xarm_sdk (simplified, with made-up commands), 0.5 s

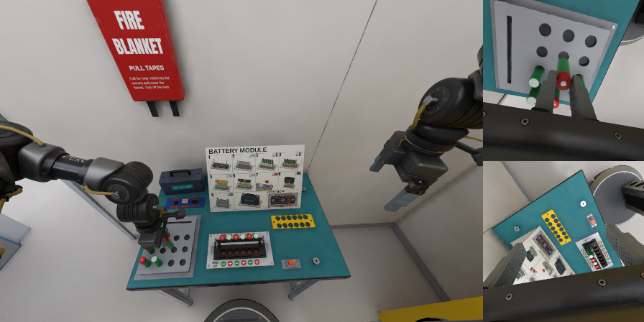R 374 -354 375, 0 0 -100, -96 28 0, 110. L 366 251 108, 0 0 -100, -100 -2 0, 20. Base. Head -2 45. Camera 132 -2 708, 71 -2 -70, -3 -100 0
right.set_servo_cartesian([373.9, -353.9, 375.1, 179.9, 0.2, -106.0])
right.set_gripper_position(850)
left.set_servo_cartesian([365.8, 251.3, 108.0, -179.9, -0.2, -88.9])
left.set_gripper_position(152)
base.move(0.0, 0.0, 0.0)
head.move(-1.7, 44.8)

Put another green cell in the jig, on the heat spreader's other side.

right.set_servo_cartesian([373.7, -354.2, 375.1, 179.9, 0.2, -106.0])
left.set_servo_cartesian([361.8, 183.8, 184.4, -180.1, 0.0, -88.9])
left.set_gripper_position(74)
